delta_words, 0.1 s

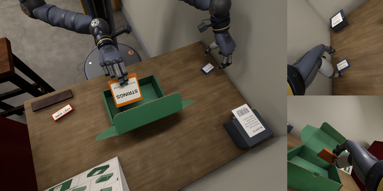R -52 487 263, 27 68 -68, 25 -73 -63, 3, tips 15 39 123, 23 57 124, 6 56 125, -10 43 56, -22 42 51. L 347 553 418, 0 100 -1, -63 0 77, 66, tips 15 -6 124, 24 -87 126, 7 -87 125, -10 -40 66, -21 -39 59. Base. Camera 631, 4 92 39, 100 -5 0

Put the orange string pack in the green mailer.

R right 9 down 12 near 26 tipaway 3 tipleft 1 close 3t502515494i498492497m499490495r500499500l501499500 L right 0t500500500i500500500m500500500r500500500l500500500 B500500500
